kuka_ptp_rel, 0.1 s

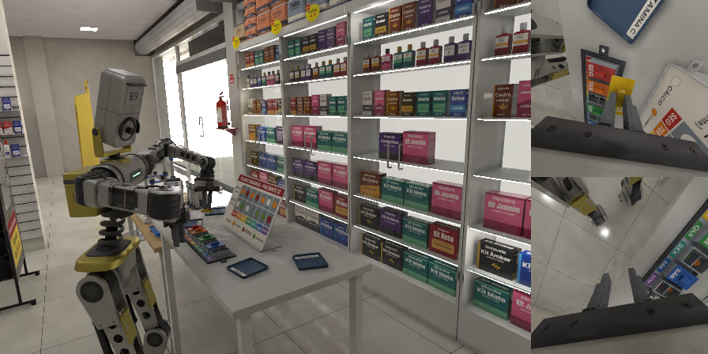R joints 85 30 -95 133 -98 88 119, 266 -68 101, 0 0 -100, 26 96 0, 32. L joints -1 97 -9 125 -73 69 -30, 305 311 119, -3 -30 -95, 86 48 -18, 13. Torso joints 473. Base. Camera 625 -1321 589, -2 98 -20, 100 1 -5

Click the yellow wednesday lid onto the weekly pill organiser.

R: PTP_REL {A1 -0.28, A2 0.05, A3 -0.32, A4 0.03, A5 -0.52, A6 -0.17, A7 0.02}
L: PTP_REL {A1 -5.67, A2 1.22, A3 4.21, A4 0.50, A5 -0.64, A6 -1.93, A7 -4.25}
L: GRIP(8.7)
SET_torso({t1 2.4})
